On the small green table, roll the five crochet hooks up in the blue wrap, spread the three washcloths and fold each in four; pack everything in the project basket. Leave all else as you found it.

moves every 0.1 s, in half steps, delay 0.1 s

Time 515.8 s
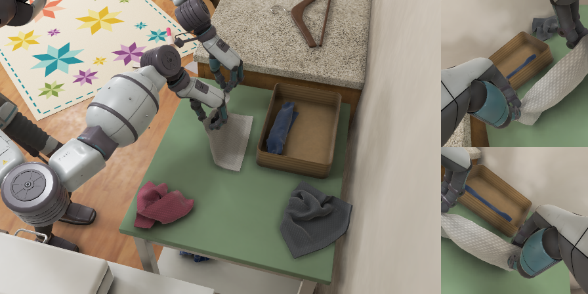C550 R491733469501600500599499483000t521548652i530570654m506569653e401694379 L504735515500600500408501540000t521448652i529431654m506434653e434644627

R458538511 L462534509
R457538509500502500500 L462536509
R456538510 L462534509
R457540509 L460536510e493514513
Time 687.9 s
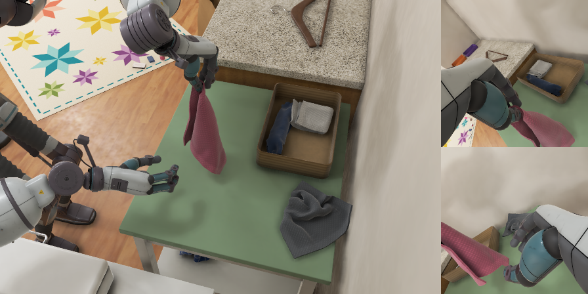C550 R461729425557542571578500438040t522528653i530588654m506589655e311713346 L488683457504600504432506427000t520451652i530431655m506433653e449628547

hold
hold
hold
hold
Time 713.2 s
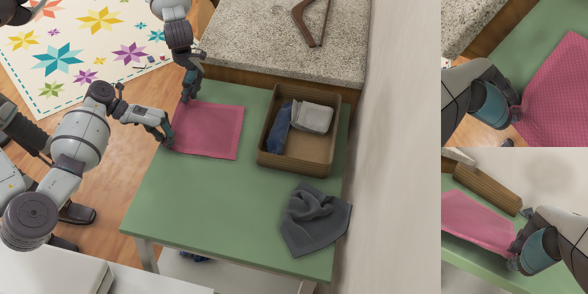C550 R456763478539592488588460475000t521545654i530566656m506564654e387722379 L470762529476587456459450424003t521453653i530430655m506430654e433664633

R496500502t501502499i500504498m500506501 L501496502t501505500i500496500m500496500
Rt500501499i500500498m500501500 Lt500501500i500499500m500499500
R494500501t500496499i500503498m500503500 L502498504t500503500i500497500m500496500
R494500501i500501499m500500499 L503496505t500501500i500499500m500499500
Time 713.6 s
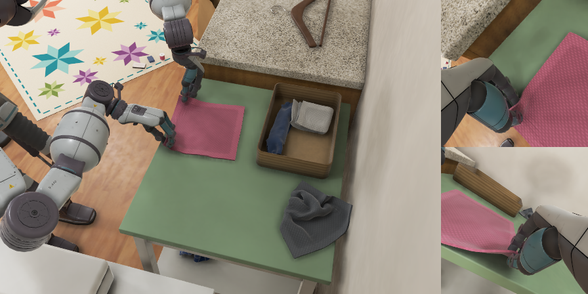C550 R455763479539591488588459475002t522549653i530572654m506570655e387722379 L470761529476587456459450424010t521458653i530427655m506427654e432664633

R492500502t500493500i500504500m500504500 L504494507t500504500i500496500m500496500
R492498502i500501502 L503494510t500501500i500499500m500499500
R489498501t500493501i500504502m500506500 L503492510t500504500i500496500m500496500
R489500501t500497501i500501501m500503500 L504486512498498501500t500501500i500499500m500499500
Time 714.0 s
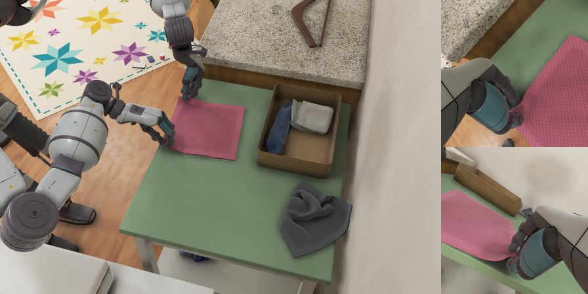C550 R454763479539591488588459475011t521543653i530575654m506573655e386723379 L471760531476587456459450424016t521460653i530424655m506424654e431664635

R489500501t500495500i500504500m500505500 L505482509t500504500i500496500m500496500
R490500503t500499500i500500499m500501500 L505482509500500500500t500501500i500499500m500499500
R494500501t500497500i500503500m500503500 L503486505502504499500t500504500i500496500m500496500e498486501
R496500500t500499500i500501500m500501500e504496500 L501488502504506498500t500501500i500499500m500499500
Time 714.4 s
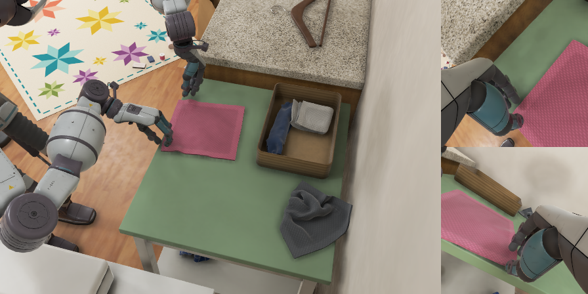C550 R451763479539591488588459475020t521538653i530578654m506578655e386723379 L472757533476586455459450424022t521463653i530421655m506421654e430663637

Rt500496500i500504500m500504500 L499490498507508496500t500504500i500496500m500496500
R498500501t500499500i500501500m500501500 L501492497509512495500t500501500i500499500m500499500
R496500502499498498500t500497500i500504500m500503500 L500494496508516494500t500504500i500496500m500496500
Rt500499500i500501500m500501500 L498494496510516493500t500501500i500499500m500499500
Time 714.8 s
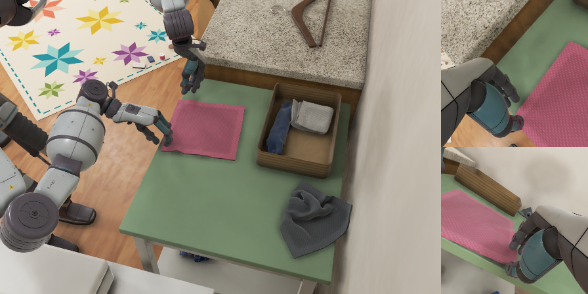C550 R451763479539591488588459475025t521535653i530580654m506581654e386723379 L472754533476589461453454424028t521466653i530418655m506418654e431660635

Rt500496500i500504500m500504500 L497494495511518492500t501504500i500496500m500496500
R498498501501498497500t500499500i500501500m500501500 L499492494510522490500t501501500i500499500m500499500
Rt500496500i500503500m500503500 L497494495512524489500t500504500i500497500m500496500
R497500499t500499500i500501500m500501500 L497494495512524489500t500501500i500499500m500499500
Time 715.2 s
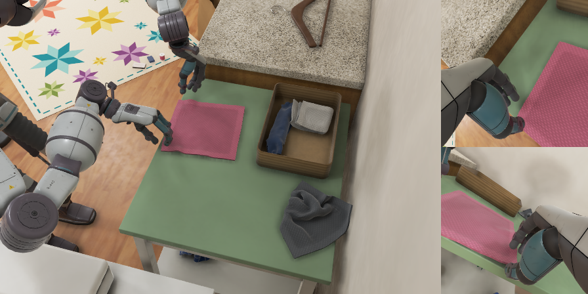C550 R450763480541591489587458476031t521533653i530584654m506584655e386723379 L472753533477593471440463429034t521469653i530414655m506415654e432659633

R497500499t501496500i500504500m500504500 L496496493513526486500t500504500i500496500m500496500e511482483
R498500501499498498500t501499500i500501500m500501500 L494496494513526486500t500501500i500499500m500499500
R498500501t500496500i500503500m500503500 L494496494512526484500t500504500i500496500m500496500
Rt500499500i500501500m500501500 L494498494512528484500t500501500i500499500m500499500
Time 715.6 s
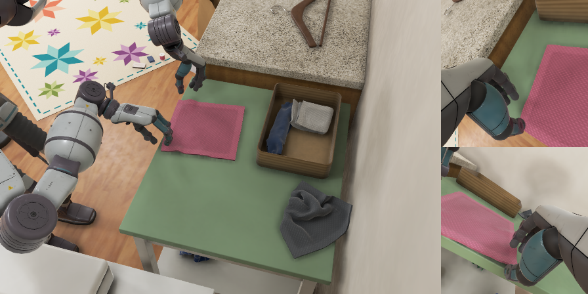C550 R450763480542590489587457477036t521530653i530587654m506587655e386723378 L471752532481597484425475439040t521472653i530411655m506411654e434656630

Rt500496500i500504500m500504500 L495498496511528483500t500505500i500496500m500496500
R498500501499498498500t500499500i500501500m500501500 L494500494511528483500t500501500i500499500m501500500
Rt500496500i500503500m500503500 L493500495509526484500t500504500i500497500m500497500e503494494
Rt500499500i500501500m500501500 L493502495508526482500t500501500i500499500m500499500e502494495
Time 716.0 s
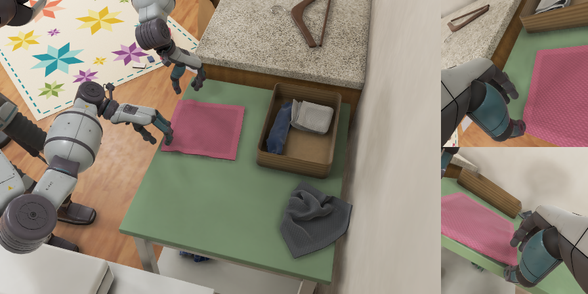C550 R450763480542590489587456478042t521527653i530589654m506589655e385723378 L470752531491600496412490454046t521475653i530408655m506408654e435655628

Rt500496500i500504500m500504500 L490502494506526481500t500504500i500496500m500496500e499500503
Rt500499500i500501500m500501500 L488506495506526481500t500501500i500499500m500499500e498508505
R500498500t500496500i500503500m500503500 L490502494504526482500t500504500i500497500m500497500e495512512
Rt500494500i500505500m500505500 L486510496504526482500t500504500i500497500m500497500e488536520
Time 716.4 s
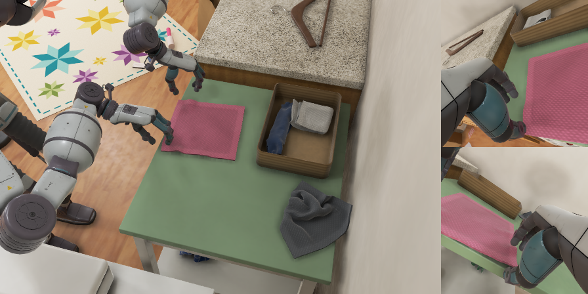C550 R450762480543590489587456478048t521524653i530592654m506592655e385722378 L469752530505600502404505472052t521478653i530405655m506406654e435654628

L488506495502524483500e486540525
R501498502t501500500i499500500m501500500 L489506497500524484500t501500500i499500500m500499500e484532525
Rt500499500i500501500m500501500 L489510497500524484500t501501500i500499500m500499500e483530527
R498500501t501500500i500501500m500500499 L489508497500522482500e480534531
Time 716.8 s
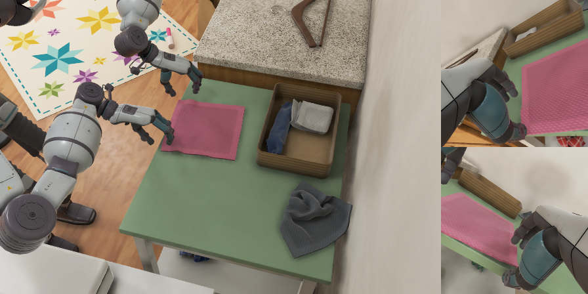C550 R449763480543590489587456478057t521519653i530596654m506596655e385723378 L467753529517598502402518490057t521481653i530403655m506403654e433661632

Rt500498500i500503500m500503500 L488508499499522485500t500502500m500499500e476532531
Rt500498500m500502500 L489510501497522486500e470532534
R500502500i500501500 L489512501498520488500e466542543
L490512503496520488500
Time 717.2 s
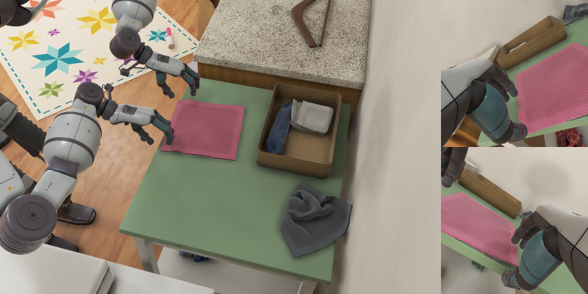C550 R449763480543590489587456478059t521519653i530598654m506598654e385723378 L466755529529596499404529506059t521482653i530402655m506402654e428667638

R498502501 L491516505497518490500
L493516504497518490500e466526534
L493520504497518490500e462532536
L493522504495518491500e461530534
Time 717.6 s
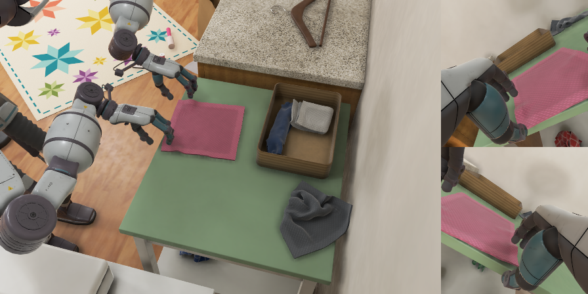C550 R449763480543590489587456478060t521518653i530598654m506598654e385724378 L464758529536593493409536519060t521482653i530402655m506402654e422674645

L493520504495516491500
R498502501 L494518506496514493500
L496514502497510495500
L498508501498506496500
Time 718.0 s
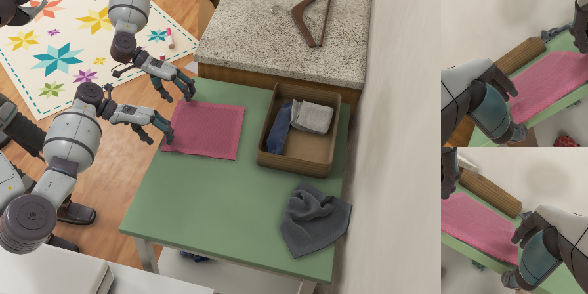C550 R449763480543590489587456478060t521518653i530598654m506598654e385724378 L462762529540591487414542529060t521482653i530402655m506402654e415679651

hold
L500502500498502501500
hold
hold
